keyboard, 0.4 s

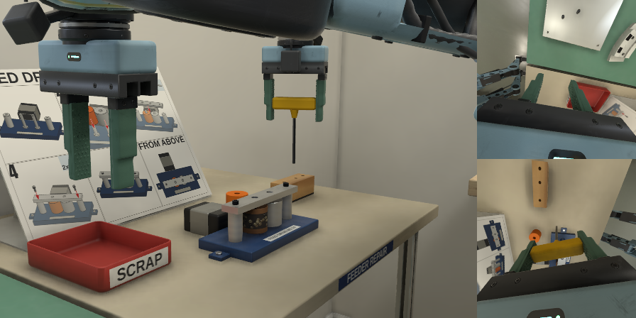R 102 103 988, 1 100 1, 95 -1 -31, 79. L -131 108 508, -1 100 1, -81 -1 59, 50. Base. Camera 289, 0 19 98, 100 0 0

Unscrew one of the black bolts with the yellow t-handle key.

R> d8 r15 s43 q9 j1 x10
